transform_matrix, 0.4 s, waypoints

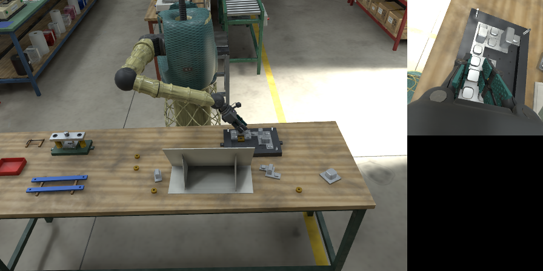R 583 286 83, 4 60 -80, 100 -8 0, 26. Base. Camera 2060 41 1276, -77 1 -64, 6 100 -5
matrix: 0.062 0.997 0.043 0.583 0.793 -0.075 0.605 0.286 0.606 -0.003 -0.795 0.083; gripper: 0.026
base: 0.000 0.000 0.000

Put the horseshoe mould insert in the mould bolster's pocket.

matrix: 0.061 0.997 0.045 0.582 0.793 -0.075 0.605 0.285 0.607 -0.001 -0.795 0.073; gripper: 0.000
